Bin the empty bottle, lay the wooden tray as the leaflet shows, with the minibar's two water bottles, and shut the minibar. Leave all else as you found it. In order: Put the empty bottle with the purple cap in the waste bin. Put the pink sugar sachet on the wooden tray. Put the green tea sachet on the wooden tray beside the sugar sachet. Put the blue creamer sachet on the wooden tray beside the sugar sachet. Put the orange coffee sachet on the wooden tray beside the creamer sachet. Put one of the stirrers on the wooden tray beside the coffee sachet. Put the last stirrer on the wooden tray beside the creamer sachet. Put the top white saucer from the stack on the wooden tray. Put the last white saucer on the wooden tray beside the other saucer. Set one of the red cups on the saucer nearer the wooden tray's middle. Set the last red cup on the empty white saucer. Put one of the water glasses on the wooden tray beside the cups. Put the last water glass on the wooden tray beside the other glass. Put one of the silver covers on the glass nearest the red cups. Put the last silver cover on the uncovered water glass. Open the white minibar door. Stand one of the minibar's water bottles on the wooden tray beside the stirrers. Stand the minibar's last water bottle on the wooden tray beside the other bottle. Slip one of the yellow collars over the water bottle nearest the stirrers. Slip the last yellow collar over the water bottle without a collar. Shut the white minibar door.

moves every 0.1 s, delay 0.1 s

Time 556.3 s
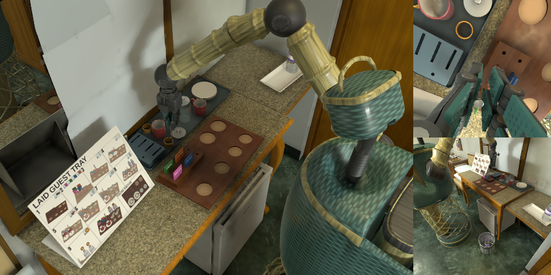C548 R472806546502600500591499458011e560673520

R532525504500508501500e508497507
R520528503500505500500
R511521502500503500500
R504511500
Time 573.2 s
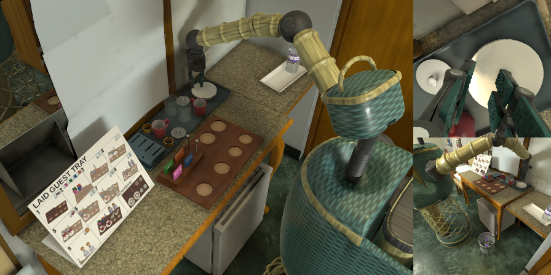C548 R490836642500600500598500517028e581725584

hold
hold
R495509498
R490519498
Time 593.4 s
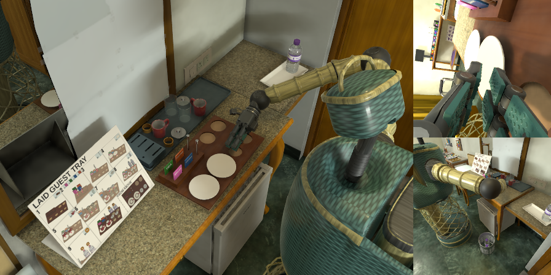C548 R529838549448535422520594529019e670773598

R467487510506511487539
R468491510506512487500
R469491510506512487500
R468491510506511486500
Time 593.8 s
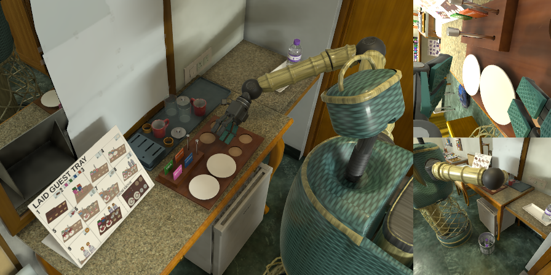C548 R516831553445551434542585531081e660761600

R468492510506511486500
R469493510506511487500e456454496
R469493510507512487500e453451492
R469494510507512486500
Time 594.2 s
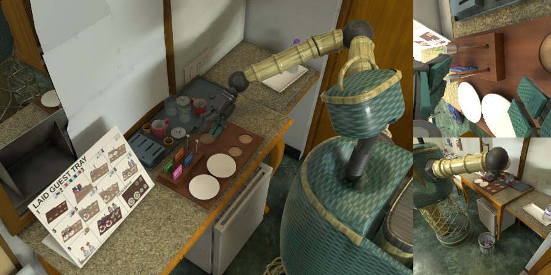C548 R502828557447567448563572529080e642743600

R468495510507511486500
R469498510507511487500
R469499511506512487500
R469501511506512486500
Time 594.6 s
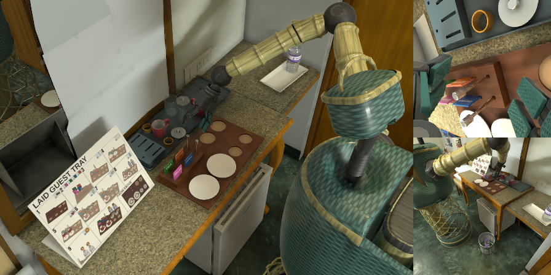C548 R488826562454581464580555522080e619720593

R469502510507511486500e439467468
R469503509507511487500e441475467
R470503509506512487500e441480466
R469503510506512486500e441486465
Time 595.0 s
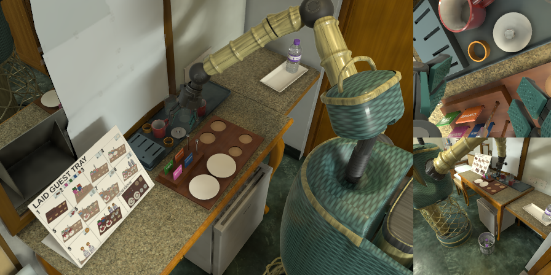C548 R474826567467592479593536511080e593707580

R469504510507511486500e443493465
R470505510507511487500
R470504509506511487500
R471503509506511487500
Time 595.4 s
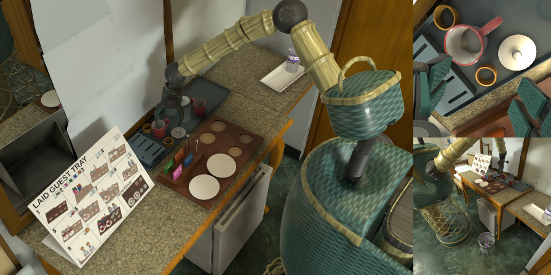C548 R461828571484598492599516496080e569703565

R476503506505508490500
R483502504504506493500
R492501502
hold
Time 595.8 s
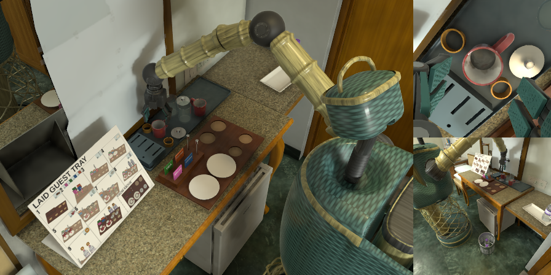C548 R450829574499600500599501483080e551708553

hold
R501500500500500500500
R502499499500499500460
R513497494500495501460
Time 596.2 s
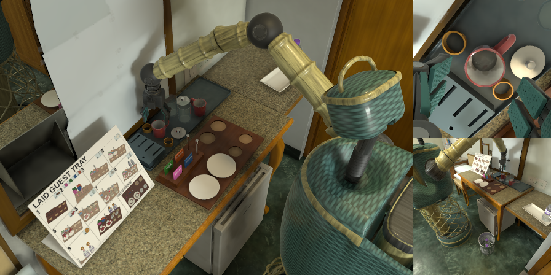C548 R450829575500600500598500483080e550709553

R525494488500491502460e524481508
R536491483499487502460
R542489480499484503460
R545489479499483503500e542473511
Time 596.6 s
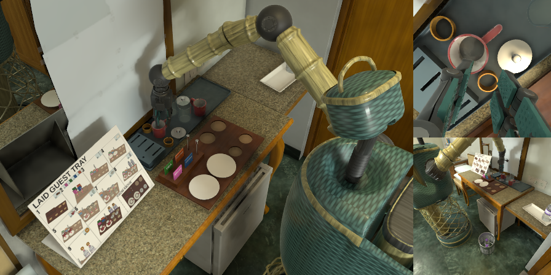C548 R460827570497600500600503495025e559701555

R545488478499483503500e543477512
R545489479498482503500e543480511
R544490479498482502500e543483511
R545493479499483502500e542486511
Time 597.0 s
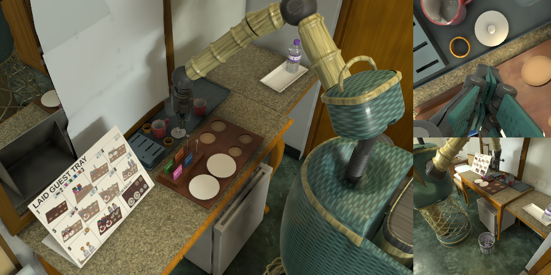C548 R479822561492600498597508522000e577690560

R545498479499483503500e540490511
R543507480499484503500e534496512
R537517482499486502500
R522531489499491500500
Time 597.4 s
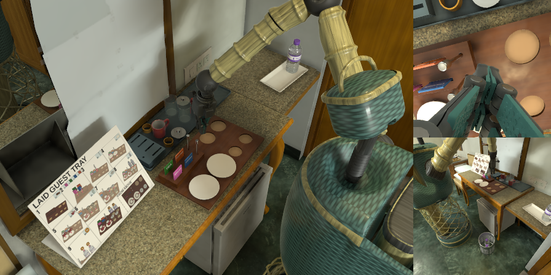C548 R499822552488599495588513546000e595685564

R508541496e481517507
R501538499
R500526500500500500500
R501512499
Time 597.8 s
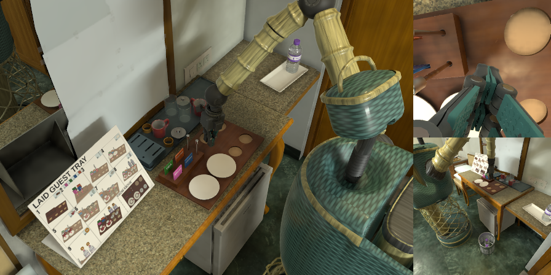C548 R505837549489599493584513553000e590690567

hold
hold
hold
hold
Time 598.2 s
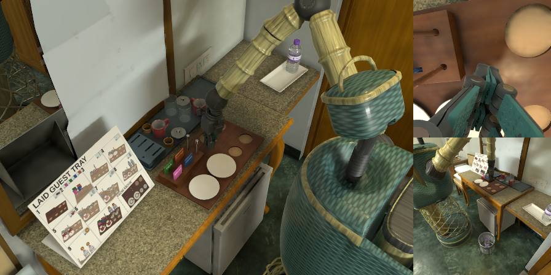C548 R505840549488599493584514553000e587691566

R500508499
R501516499
R501519499
R501517499e490509502
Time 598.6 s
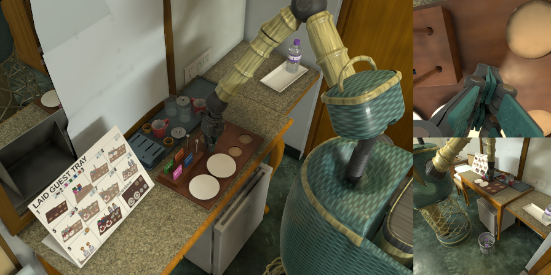C548 R505845549488599493584514553000e585693566

R502510497e494506502
R503504495e497500498
R503501495e498497496
R503500495e498497497
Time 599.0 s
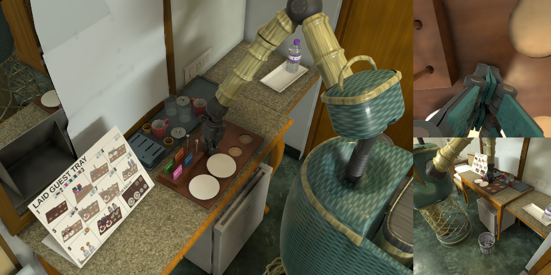C548 R506849548488599493584514553000e581695566

Re499498498
hold
R500500499
hold
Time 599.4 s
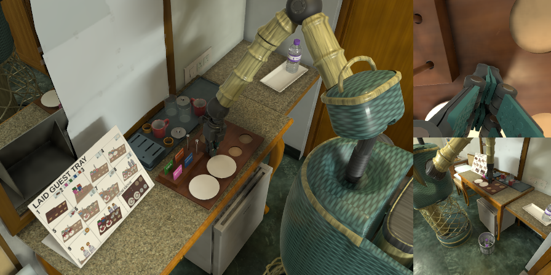C548 R507849547488599493584514553000e581694565

R500497500
R498487504
R497475508
R498463508
R499454506e535485503
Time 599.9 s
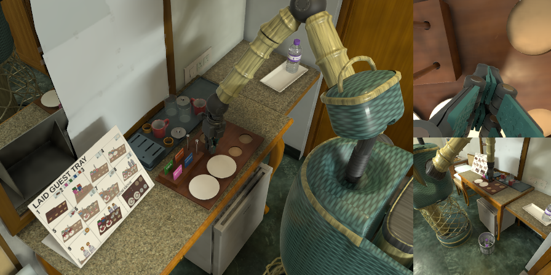C548 R506843548488599493584514553000e585692566

R499450504
R499455507500500500540
R495474522500499499540
R492493539501498497540e508515516
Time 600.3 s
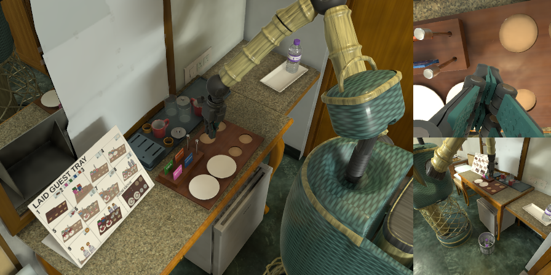C548 R506823551488599493584514553000e600685566

R491505549502497496540e501521518
R491508551502497497534
R491507548502498498500
R491506548503498498500
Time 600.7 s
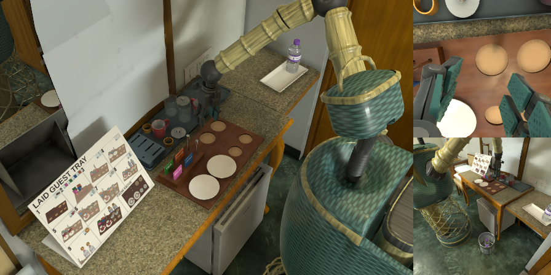C548 R502822571493600494582509556067e602692573

R491507549503497497500e492519512
R491508549502497497500e491521512
R491509548502498498500e489521510
R491509545503498498500e488520508
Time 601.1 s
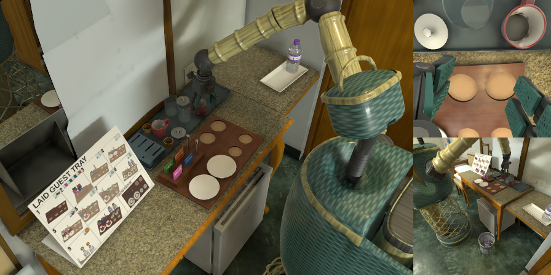C548 R498825593497600497580504559073e599701579

R493507535503498498500e490516506
R495506523
R498503512
R499501503501500500500
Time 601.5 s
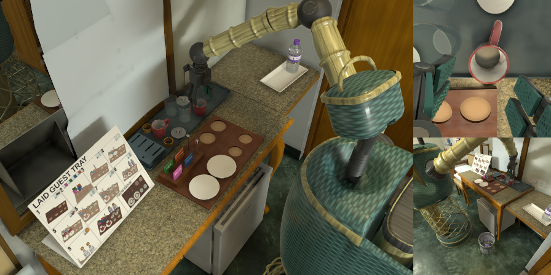C548 R495829609500600499579501561073e595709582

hold
hold
R499505501500498500494
R498512503500497500500
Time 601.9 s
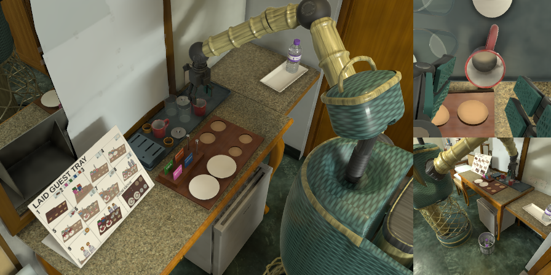C548 R495829609500600500579500561073e594709582

R498515504500497500500
R498515503500498500500
R499514502500498500500
R499513501
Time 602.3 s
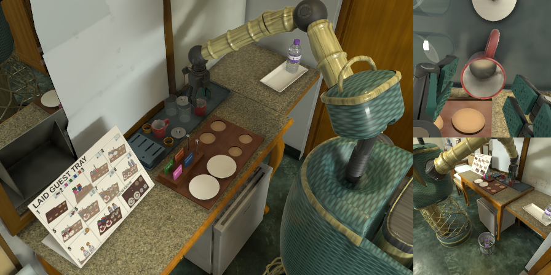C548 R494835611500600500576500565067e592713583

R500513500
R500513500
R500512500e498508503
R500511499e498507503
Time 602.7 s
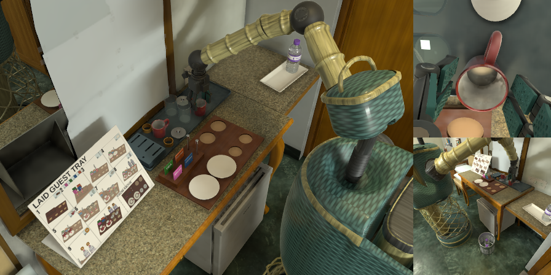C548 R494841612500600500576500566067e590716584

R500507499e498504502
Re499501500
hold
R500499499501500500484
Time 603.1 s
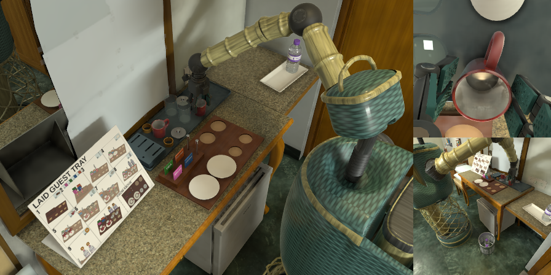C548 R494844612500600500576500565067e589718585

hold
hold
hold
hold
R500499500500499500493
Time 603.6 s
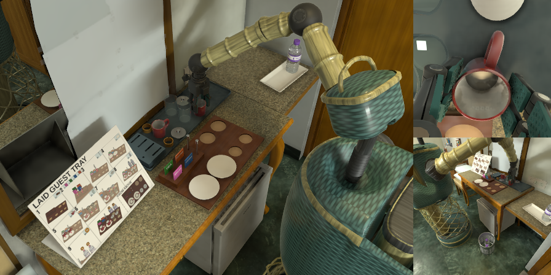C548 R494844611500600500576500565057e589718584

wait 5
R500499500
hold
hold
R500483500
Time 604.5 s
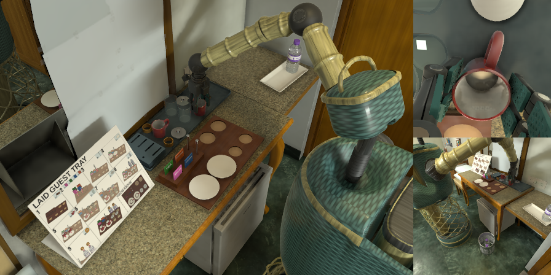C548 R494844612500600500575500566057e589718584

R500467499500501500500e511484496
R501460493500503500500e513479494
R504465485500506500500e511476491
R507474473500512499500e508472487
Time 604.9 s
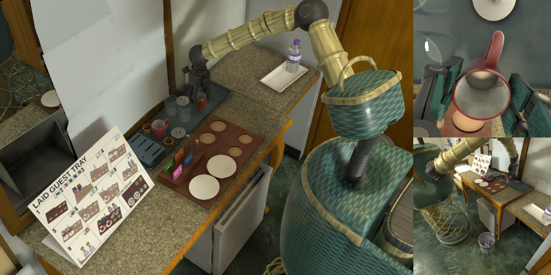C548 R495831610499600500577500564057e593712583

R510482463500517499500
R511487459500519500500
R512491458500519500500
R512494458499519499500e499474480
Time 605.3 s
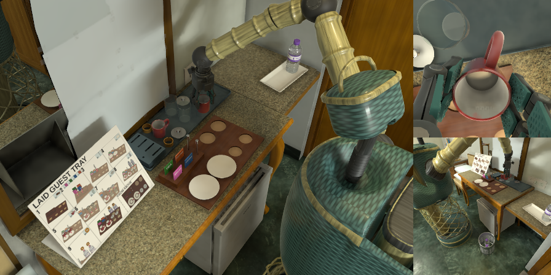C548 R499824594499600501591500542057e595699576

R511494459499519499500e498475480
R511494460500519500500e496474477
R512494459500519500500e495474474
R511494459500518500500e494475473
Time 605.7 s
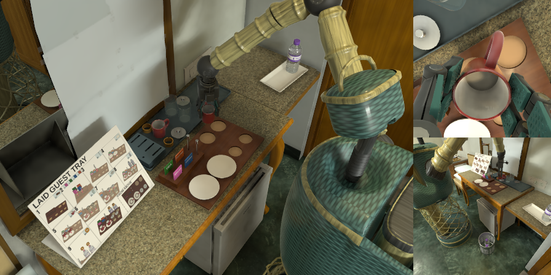C548 R504821576499600501599500514057e594686566

R511494459500518500500e493475471
R511495459499519499500
R512497459499519499500
R512503459500519500500
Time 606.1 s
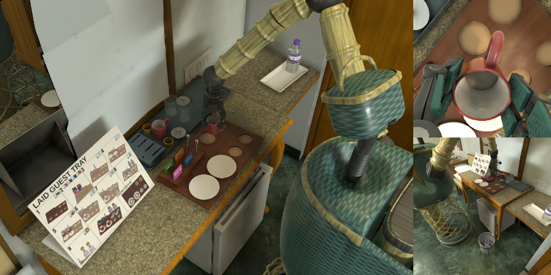C548 R510820558500600500599500485057e591675552

R511510459500519500500e481485466
R510517459500518500500e475491468
R511523461500518500500e470495468
R509521469500514500500e472499474
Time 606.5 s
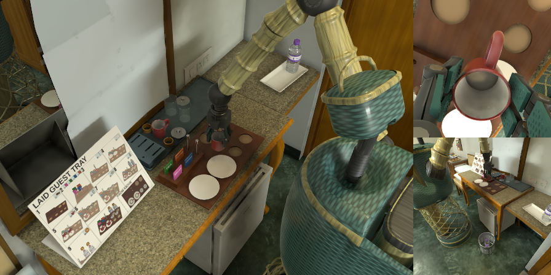C548 R515825540500600501590501457057e582668536

R506517478499510500500e479502482
R504509489499505500500e489502492
R502503497e497501499
R500499500500500500500e501500501
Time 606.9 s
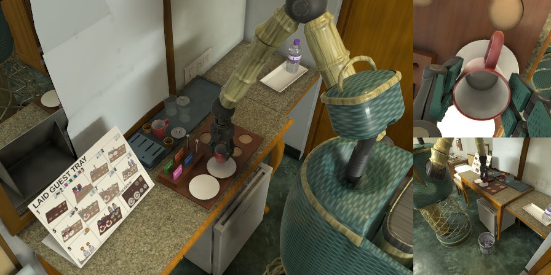C548 R517832532500600500584500446057e573668527

hold
hold
R500508495
R500516491
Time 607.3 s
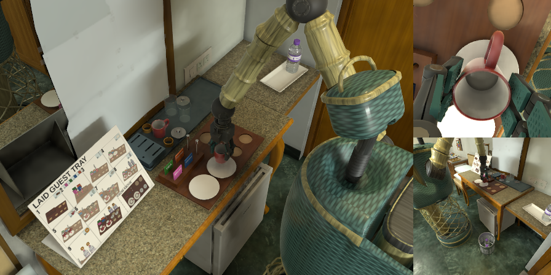C548 R517832531500600500584500446057e573668528

R500516492
R500512495
R501509497
R500508499500500500517
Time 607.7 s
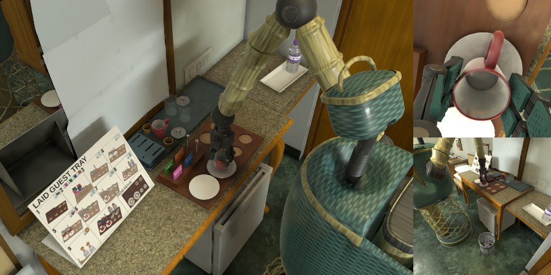C548 R517839528500600500584500446057e566671525

hold
hold
hold
hold
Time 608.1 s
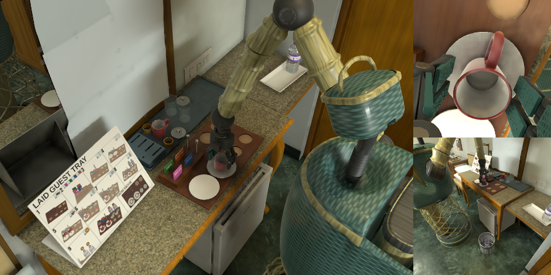C548 R517840528500600500584500446074e564672525

hold
hold
R500484500
R499467501500500500506e530482502
R492457506e536481505
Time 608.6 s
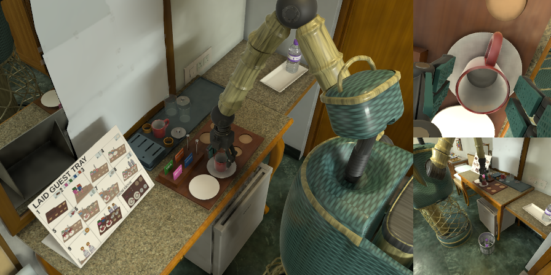C548 R517836529500600500584500446074e566671525

R482458513e532487508
R470468520e517498513
R461481526e500509517
R456492530500499500500e488517519
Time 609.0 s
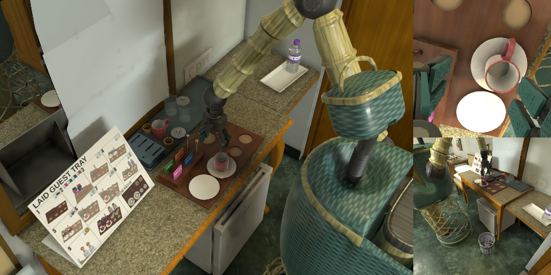C548 R507819535500600500584500446080e579665528

R454499531e481522519
R454502531e478524518
R454502532e478525517
R454504532500499501500
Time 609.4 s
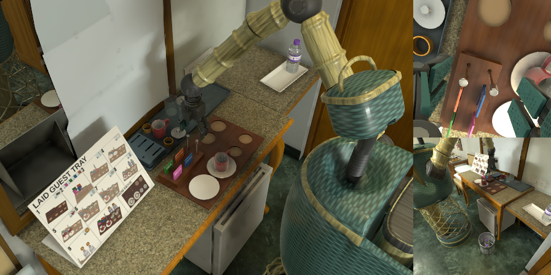C548 R487818549500600500585500447080e572674537

R454506532
R455509531501499501500e473532513
R455512529e473535513
R455515529
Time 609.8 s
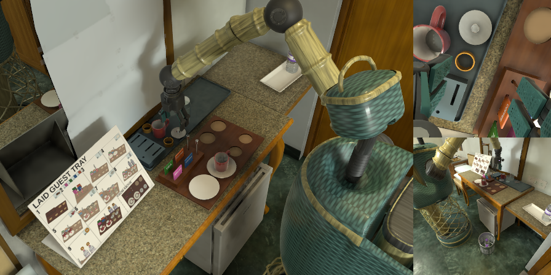C548 R467821563500600500585499448080e561687544

R458517529
R467516523501499501500
R477512515
R488506507
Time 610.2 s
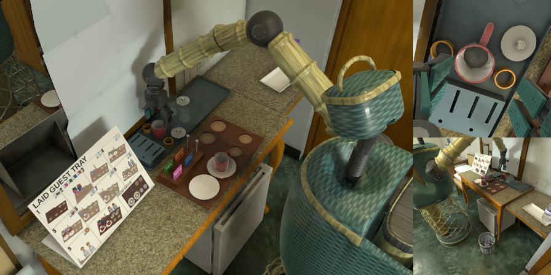C548 R451828574500600500586499449080e549704548

R497502502
hold
R501500500500500500500
R500500500
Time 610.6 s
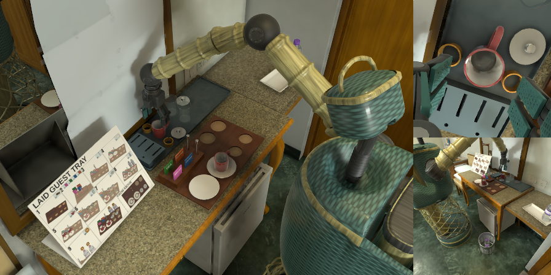C548 R449829575500600500586500449080e547707548

hold
R500501500500500500494
R502511503e500508506
R504523505e498513509
